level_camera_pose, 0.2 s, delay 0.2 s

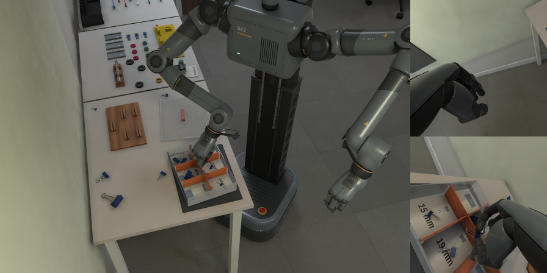R -38 1309 1044, -4 99 13, -70 6 -71, 5, tips 17 30 108, 25 58 109, 6 45 66, -13 42 58. L 390 1122 715, 0 100 1, 75 -1 66, 15, tips 17 -31 123, 25 -63 125, 6 -63 125, -13 -41 67. Base. Camera 1383, -2 74 67, 100 3 0
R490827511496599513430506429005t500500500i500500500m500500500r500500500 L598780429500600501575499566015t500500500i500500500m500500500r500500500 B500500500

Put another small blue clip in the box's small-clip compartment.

R498827514495599515430507429000t501504499i500496498r500499500
